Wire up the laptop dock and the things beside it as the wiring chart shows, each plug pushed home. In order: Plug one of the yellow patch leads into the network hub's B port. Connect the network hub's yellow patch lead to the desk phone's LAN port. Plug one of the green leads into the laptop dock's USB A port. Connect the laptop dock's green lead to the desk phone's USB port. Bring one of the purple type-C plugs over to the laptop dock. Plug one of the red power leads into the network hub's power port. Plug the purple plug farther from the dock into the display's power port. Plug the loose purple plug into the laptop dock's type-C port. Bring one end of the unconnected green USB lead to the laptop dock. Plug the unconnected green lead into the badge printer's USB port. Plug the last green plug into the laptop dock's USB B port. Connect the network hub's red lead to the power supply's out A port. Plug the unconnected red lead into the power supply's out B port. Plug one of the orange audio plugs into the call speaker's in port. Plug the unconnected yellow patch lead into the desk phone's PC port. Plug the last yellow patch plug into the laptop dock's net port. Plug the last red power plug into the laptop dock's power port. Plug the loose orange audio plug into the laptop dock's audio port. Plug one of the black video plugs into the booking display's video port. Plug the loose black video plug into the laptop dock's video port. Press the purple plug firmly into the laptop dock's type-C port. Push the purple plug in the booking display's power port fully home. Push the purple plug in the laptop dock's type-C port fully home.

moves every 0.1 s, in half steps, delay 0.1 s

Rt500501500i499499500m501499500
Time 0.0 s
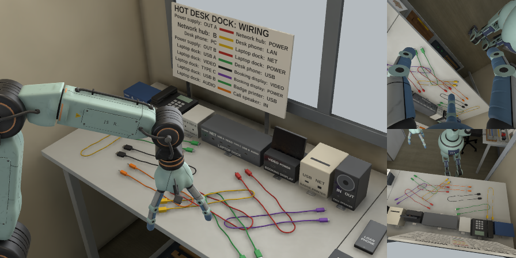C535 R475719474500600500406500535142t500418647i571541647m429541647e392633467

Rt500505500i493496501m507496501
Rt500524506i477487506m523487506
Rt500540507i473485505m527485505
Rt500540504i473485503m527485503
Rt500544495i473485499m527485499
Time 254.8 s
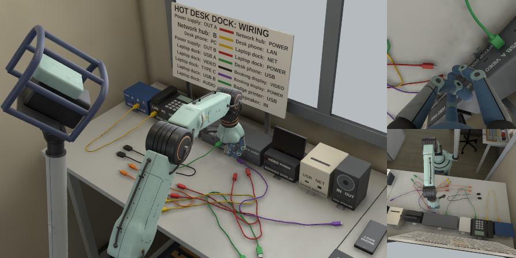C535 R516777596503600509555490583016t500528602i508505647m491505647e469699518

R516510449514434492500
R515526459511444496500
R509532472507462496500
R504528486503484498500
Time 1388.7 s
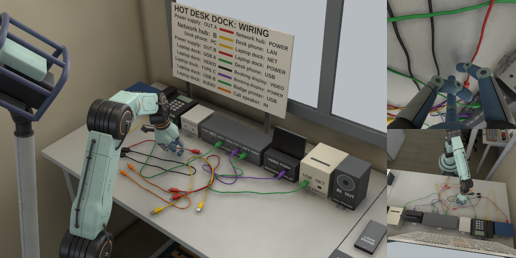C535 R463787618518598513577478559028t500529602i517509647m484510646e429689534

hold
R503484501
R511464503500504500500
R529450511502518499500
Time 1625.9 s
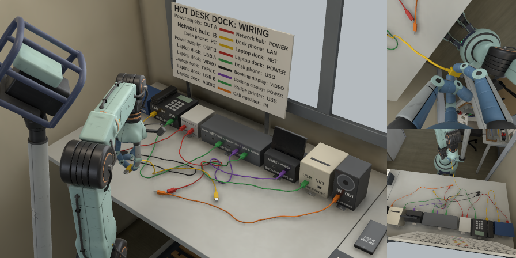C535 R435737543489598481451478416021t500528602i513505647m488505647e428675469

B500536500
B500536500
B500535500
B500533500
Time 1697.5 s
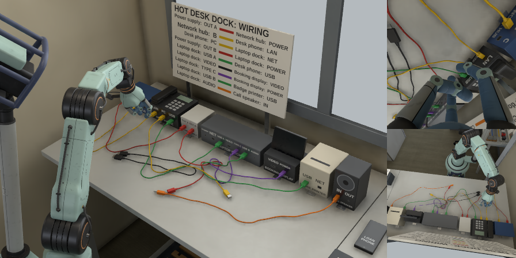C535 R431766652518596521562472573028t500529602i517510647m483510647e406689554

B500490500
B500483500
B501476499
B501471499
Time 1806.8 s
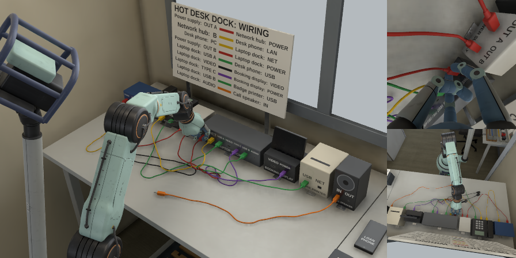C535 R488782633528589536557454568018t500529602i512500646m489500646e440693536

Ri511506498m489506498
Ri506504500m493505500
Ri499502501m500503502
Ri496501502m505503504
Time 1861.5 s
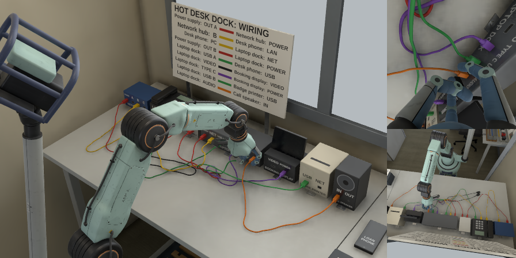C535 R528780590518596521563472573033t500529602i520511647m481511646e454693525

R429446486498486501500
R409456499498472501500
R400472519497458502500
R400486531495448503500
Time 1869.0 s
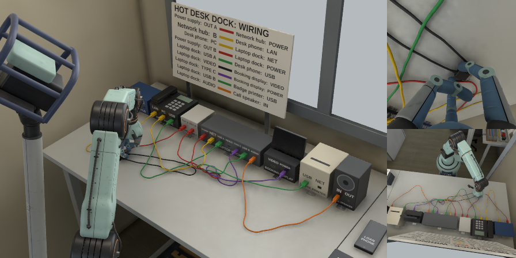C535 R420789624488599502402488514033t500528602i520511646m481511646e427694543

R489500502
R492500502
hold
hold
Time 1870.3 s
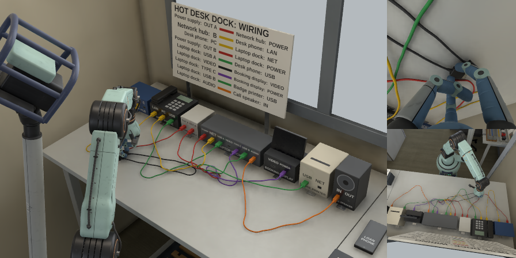C535 R418789625488599502402487514027t500529602i515507648m483508648e426694543

R502504499i479494490m520497492
Ri479497489m523497489
hold
hold
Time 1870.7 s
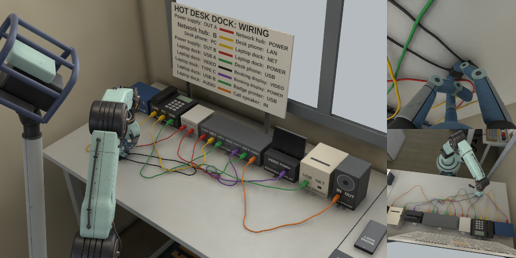C535 R418788625487599502402487514025t500529602i514505649m483507649e426694543

Ri496502498m504501498
R500500500i494503496m507501496
R496490498i491504494m510501494
R491478496i488503493m513500493
R489472493499498498500i485501493m516499492
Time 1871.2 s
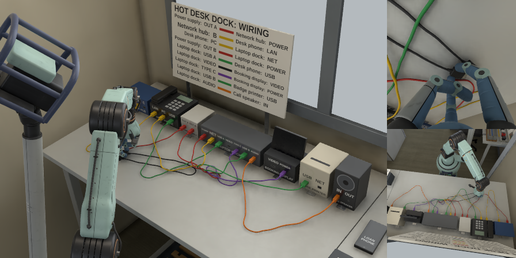C535 R418788625488599502402487514027t500528602i516508647m483509647e426694543

R489474490i481497494m519498493
R488476484498496501500
R488480475500494500500
R485486467500492500500
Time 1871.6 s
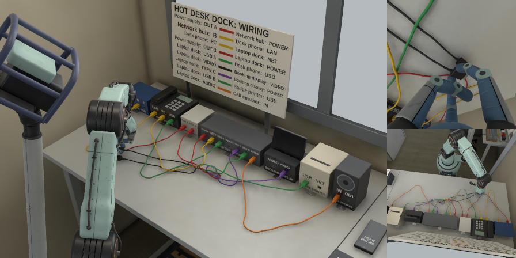C535 R415782622488599501401488512028t500529602i515510648m484509647e425692540

R486490460500492500500
R486496452498490501500
R488498447498486501500
R488498444500486500500
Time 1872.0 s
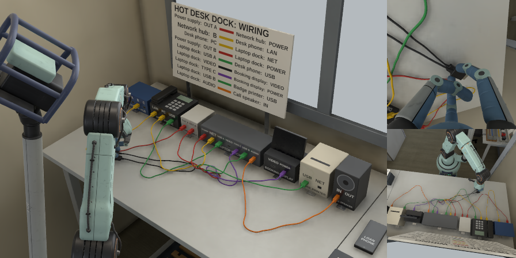C535 R412780613488599500401488505027t500528602i515510648m484509647e425687532

R490498443500486500500
R493498444498486501500
R496496445498488501500
R500492444499490498500
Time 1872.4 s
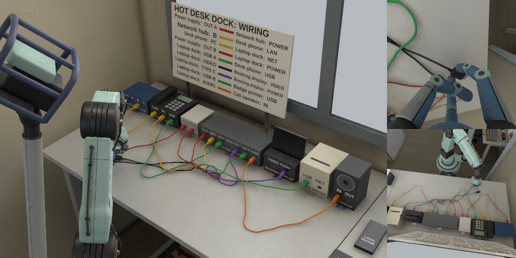C535 R410780601488599499401488495027t500529602i515510648m484509647e425682523

R504490447499490498500
R506490450498490501500
R509490451498492501500
R510490453
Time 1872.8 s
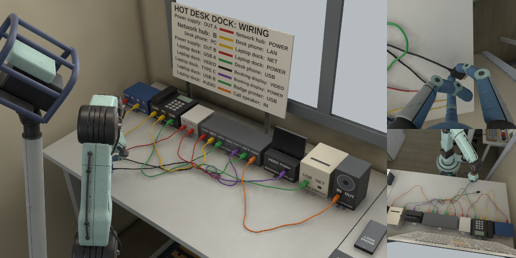C535 R410778589488599498402488487027t500529602i515510648m484509647e426678512

R511490452500496500500
R515490454
R516492456497498499500
R517494458
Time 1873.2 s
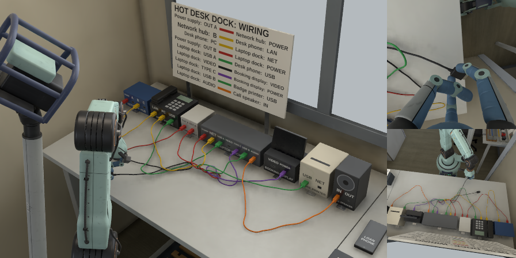C535 R413775578488599498402488484027t500529602i515510648m484509647e427676501

R518494459
R518494459
R517496462
R517496465
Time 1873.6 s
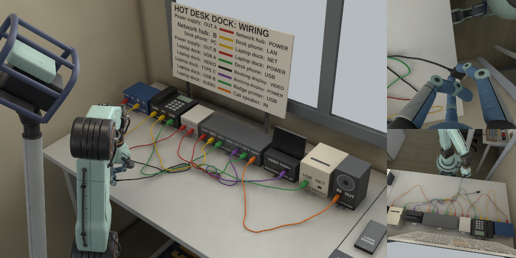C535 R417774569488599497402488483027t500529602i515510648m484509647e427675492

R516496468
R513496471
R512498477
R508498486
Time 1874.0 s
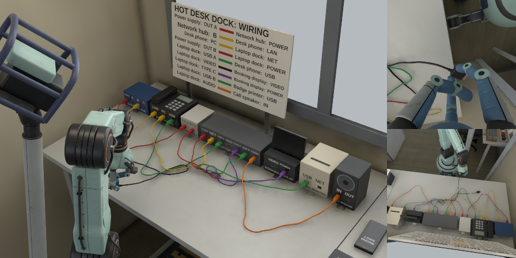C535 R420773562488599497402488483027t500528602i515510648m484509647e426674485

hold
hold
hold
hold
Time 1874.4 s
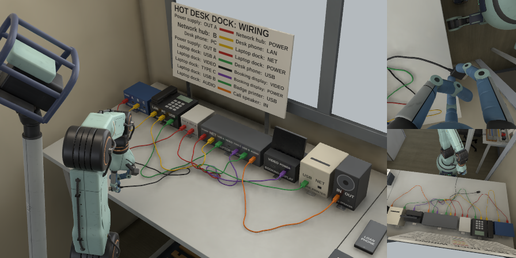C535 R421773560488599497402488483027t500529602i515510648m484509647e425674483

hold
R506504503
R511508507502500499500
R515512510
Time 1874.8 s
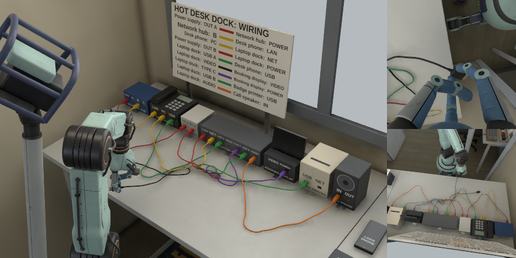C535 R422774560488599497402488483027t500528602i515510648m484509647e425674484

R518514511501500497500
R519514512
R519514512502498496500
R519516512501498495500
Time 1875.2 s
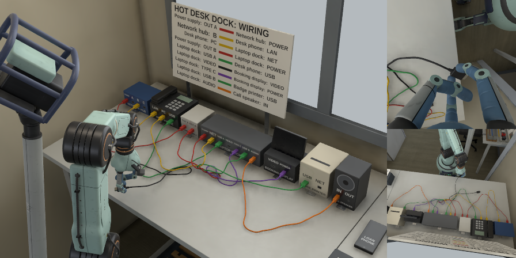C535 R426777563490599498402489483027t500529602i515510648m484509647e425674487

R519518512
R519520512501498497500
R515520510502498496500
R510520506
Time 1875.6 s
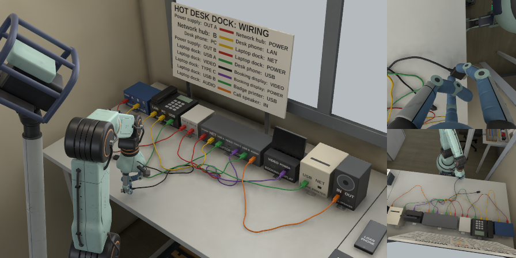C535 R430781565492600498402492481027t500529602i515510648m484509647e425675492

R507520505
R506520503
R504520502501500497500
R503518501
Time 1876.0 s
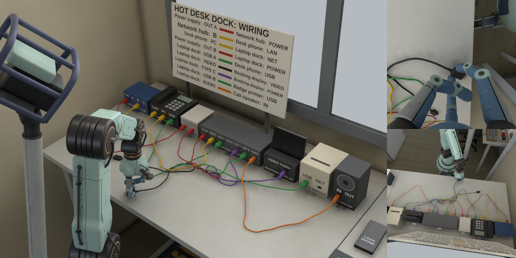C535 R431785566493600499402493481027t500528602i515510648m484509647e426675495

R500516500
R500510500
hold
hold
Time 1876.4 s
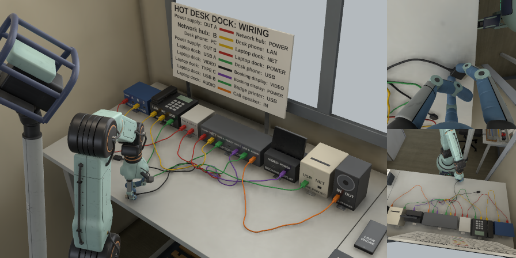C535 R432788567494600499402494481027t500529602i515510648m484509647e426675497

hold
hold
Ri502501500m496502500
Ri504502500m493504500
Ri504503500m491505499
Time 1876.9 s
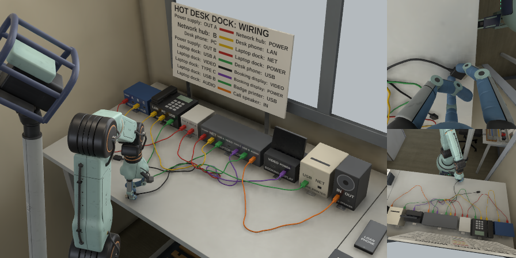C535 R432788567494600499402494481028t500528602i516510648m483510647e426675497

Ri503502500
Ri501500499m501500500
Rm504498500
hold
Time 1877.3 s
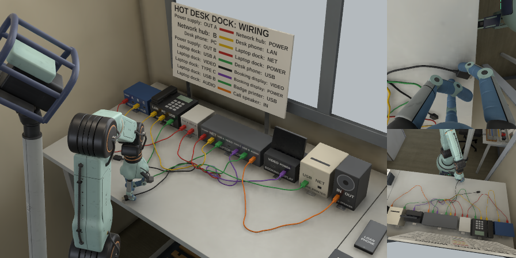C535 R432788567494600499402494481037t500529602i519512648m476514646e426675497

hold
hold
R497500499499494503500
R495500499499488503500
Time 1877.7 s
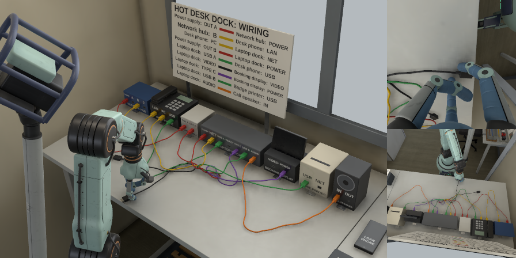C535 R432788567494600499402494481033t500529602i519512647m480512646e426675497

R495498499499486503500i501500499
R494498497499484503500
R492500498498482504500
R492500498498480504500
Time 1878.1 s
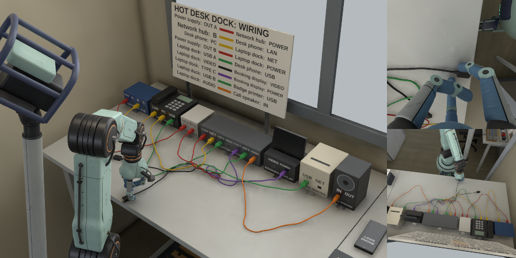C535 R430788566492600498405492471034t500529602i519512646m480512646e426675497

R493500500498482504500
R492498498499484503500
R492498498499484503500
R495500499499486503500
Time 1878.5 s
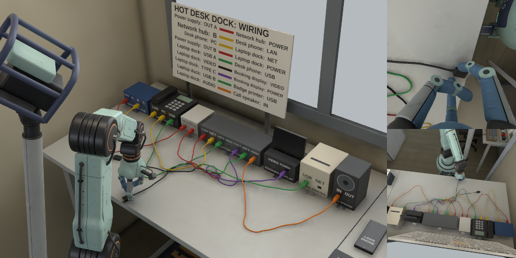C535 R428788566490599495410489458034t500529602i520512646m480512646e426675498

hold
hold
hold
hold
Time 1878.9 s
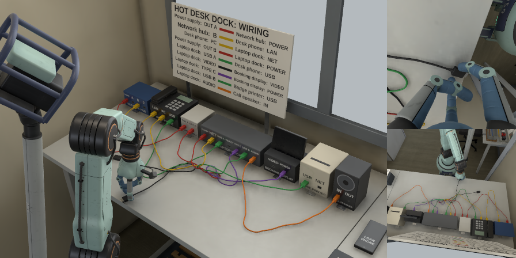C535 R428788566489599494413488453034t500529602i520512646m480512646e426675499

hold
R499502498
R497506499
R498508501
R500510500
R502510499
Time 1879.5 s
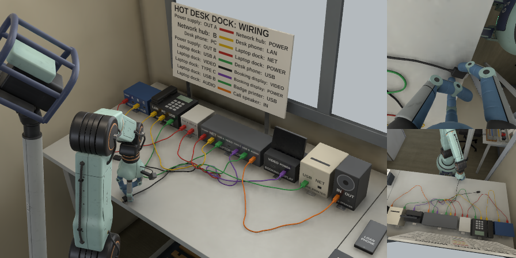C535 R427789566489599494413488453034t500528602i520512646m480512646e426676499

R500508500
R500500500i500499501m501499501
Ri500499502m502499501
Rm502499501
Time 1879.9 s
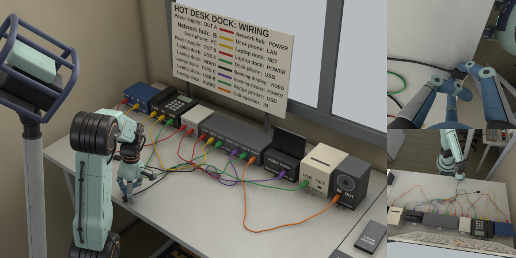C535 R428789566489599494413488453034t500529602i520512646m480512647e427676500

hold
hold
Rm501499499
R500502500i502500499m500500499
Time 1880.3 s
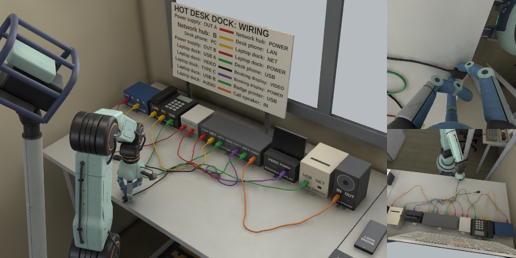C535 R428789566489599494413488453032t500528602i519511647m481511647e427676500

R500500500i502500498m499500498
R500498500m499501500
hold
Ri499500501
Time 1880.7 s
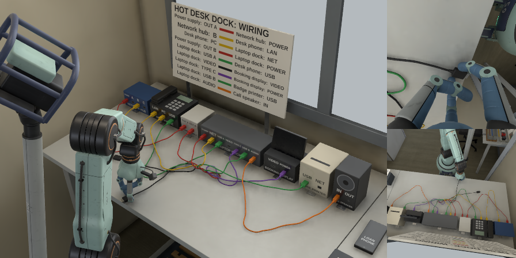C535 R428789566489599494413488453034t500529602i521511645m481511646e426676500

hold
Ri491496501m506496500
hold
Ri493496500
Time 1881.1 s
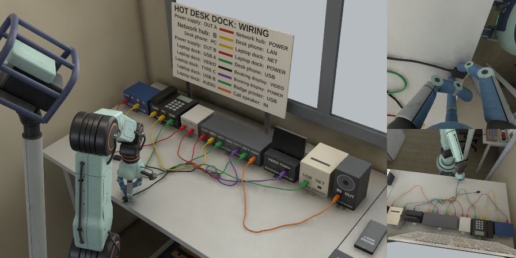C535 R428789566489599494413488453030t500528602i517510647m482510647e426676499

Ri491495498m507496499
Ri487494496m511496497
Ri483493494m514495495
Ri481494492m517496493
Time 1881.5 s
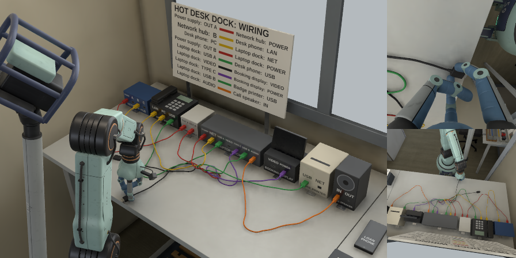C535 R428789565489599494413488453026t500529602i515507648m483507648e426676499

Ri479495490m520497491
Ri478497488m523498489
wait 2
Ri497502498m505501498
Ri494503497m507502497
R500498500i492504496m511503496
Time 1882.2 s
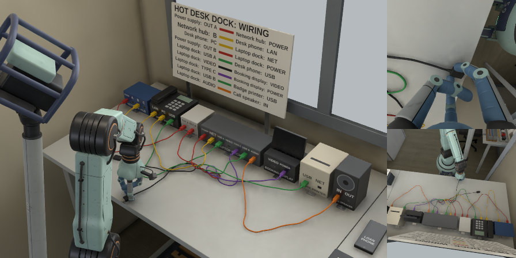C535 R428789566489599494413488453026t500529602i516506648m483507648e426676499

R499486498500502500500i487503495m514503495
R498472497500504500500i484501494m516500494
R500466496500506500500i480497493m518497493
R504466495500506500500
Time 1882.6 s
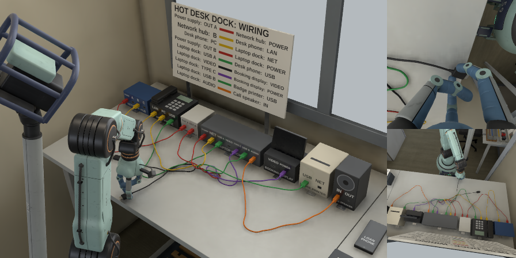C535 R427785565489599495412488455028t500529602i516511648m484511647e426675497

R507466496500508500500
R510468494500512500500
R514470492500514500500
R518468492500516500500
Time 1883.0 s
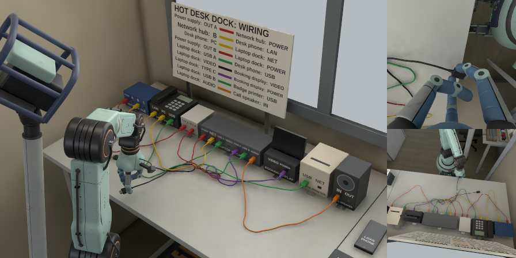C535 R429778564489599496408488462028t500528602i515510648m483511648e425675491

R523470489497520499500
R526472489497522499500
R529474490500524500500
R531474486500524500500
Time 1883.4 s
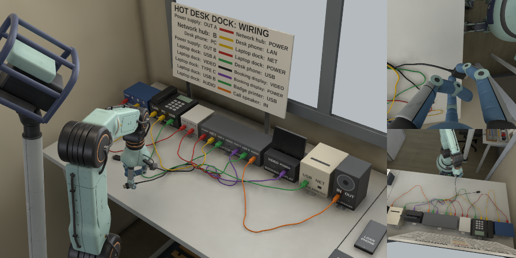C535 R434771562488599497404488476028t500529602i515510648m483511648e423674487

R533474485500526500500
R534476487500526500500
R532476488500526500500
R534476487499526498500
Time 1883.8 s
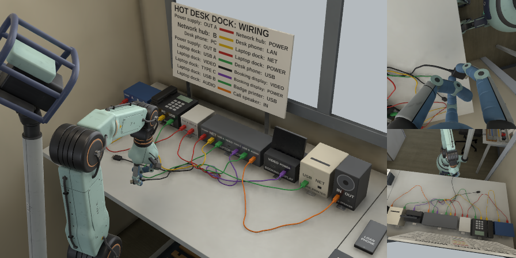C535 R441765559487599500401487496028t500528602i515510648m483511648e419674483

R534476487499526498500
R532476488500526500500
R532476488500524500500
R531476486499524498500
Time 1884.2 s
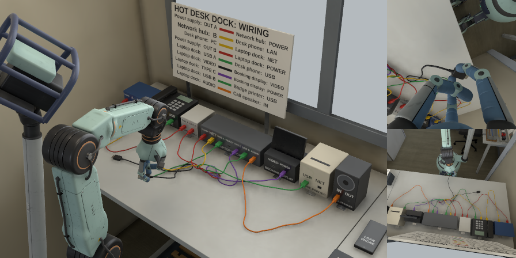C535 R449760556488599503402487516028t500529602i515510648m483511648e416674482

R532478488497526499500
R533480490500526500500
R535480489500524500500
R535480489499524498500
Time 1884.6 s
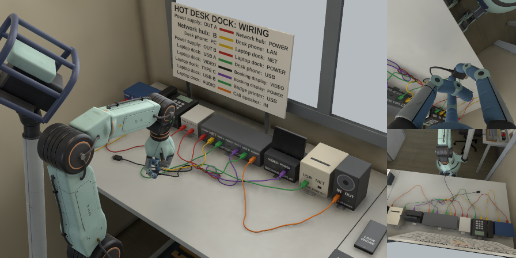C535 R456755553488599505407487534028t500528602i515510648m483511648e413673483

R533484490497526499500
R534484492500526500500
R537486492500526500500
R539486491500526500500
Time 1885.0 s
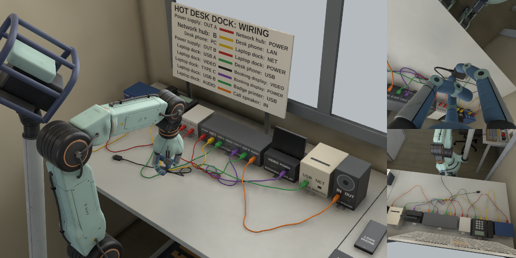C535 R464751551489599507415487552028t500529602i515510648m483511648e411673486

R540488493499526498500
R543490494499528498500
R543494494500530500500
R544496495500530500500
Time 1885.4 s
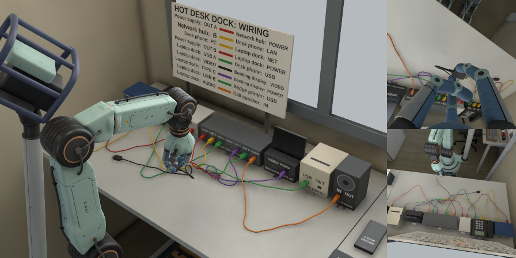C535 R473749550491599509428488569028t500529602i515510648m483511648e412674490

R544496495499528498500
R546498496499528498500
R546502496500530500500
R546502496500530500500
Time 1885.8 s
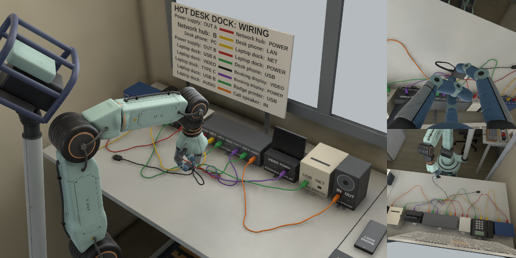C535 R483748549493599510445488583028t500528602i515510648m483511648e415674495

R546504496499530498500
R548506495501530497500
R548508495502530499500
R547508493500530500500
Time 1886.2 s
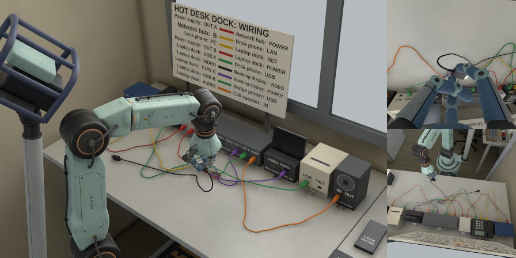C535 R494749548496599512466487593028t500529602i515510648m483511648e420675499

R546510496500530500500
R547510498499530498500
R546512496499530498500
R545512494500530500500
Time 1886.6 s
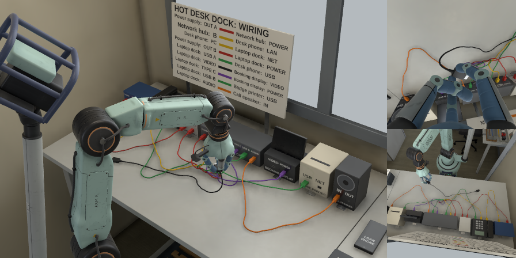C535 R504751547498599512489488599028t500528602i515510648m483511648e427676503

R545512494500530500500
R544514495499528498500
R545514497501528497500
R542512496502528499500
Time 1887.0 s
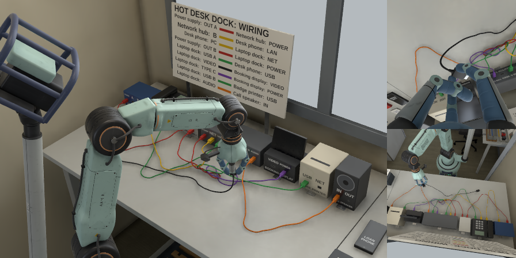C535 R514754546501599512511488599028t500529602i515510648m483511648e434678505

R540512497500526500500
R538514498500526500500
R537512499499526498500
R537512499499524498500
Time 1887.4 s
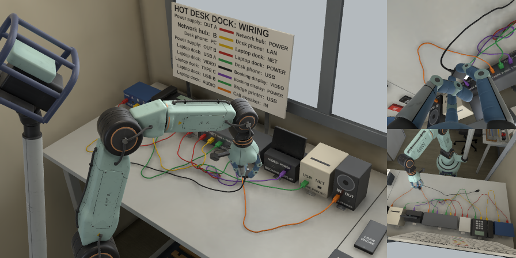C535 R523757545503599512531488594028t500528602i515510648m483511648e440680508

R533512501502524499500
R528512504502524499500
R526512508500524500500
R523514512500524500500
